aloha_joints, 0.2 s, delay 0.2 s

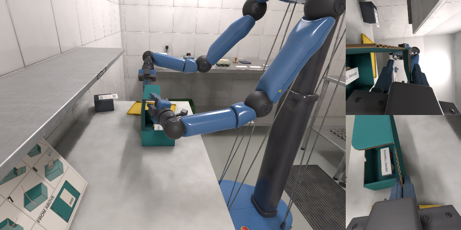R joints 17 32 68 49 -102 -88, 629 -206 1026, 12 74 -66, 99 -14 2, 6. L joints 4 20 64 97 -79 -21, 612 39 1065, 27 -96 9, -26 2 97, 40. Torso joints 777. Base. Camera 666 855 1387, -16 -89 -43, -99 16 3
[0.078, 0.353, 1.116, 1.686, -1.384, -0.370, 0.43, 0.290, 0.563, 1.188, 0.863, -1.785, -1.544, 0.06, 0.777, 0.000, 0.000, 0.000]

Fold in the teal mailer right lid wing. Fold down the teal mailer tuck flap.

[0.180, 0.356, 1.148, 1.647, -1.504, -0.368, 0.43, 0.288, 0.563, 1.191, 0.862, -1.784, -1.542, 0.00, 0.777, 0.000, 0.000, 0.000]
